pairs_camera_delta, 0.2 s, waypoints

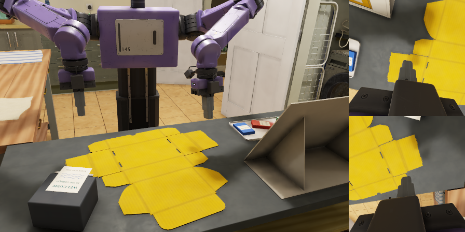R -275 -15 843, 0 94 35, -95 11 -30, 0. L 112 -4 942, 7 97 24, -89 17 -42, 0. Base. Camera 521, 3 -91 -42

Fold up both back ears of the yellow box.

R: position x=+35 y=+65 z=-50 rotation rx=-2.9 ry=-2.2 rz=-2.5 | L: position x=+6 y=+30 z=-8 rotation rx=-0.2 ry=+0.1 rz=+0.0 | base forward=+0 left=+0 turn_left=+0.0
